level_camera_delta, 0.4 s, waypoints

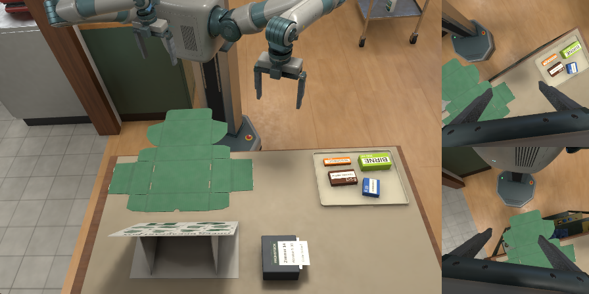R -326 823 1149, 0 100 0, 90 0 -44, 128. L 113 822 863, 0 100 0, 90 -1 -44, 128. Base. Camera 1138, -8 77 63, 100 10 0

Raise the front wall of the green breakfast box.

R506501496500500501500 L506505495500500501500 B521587508
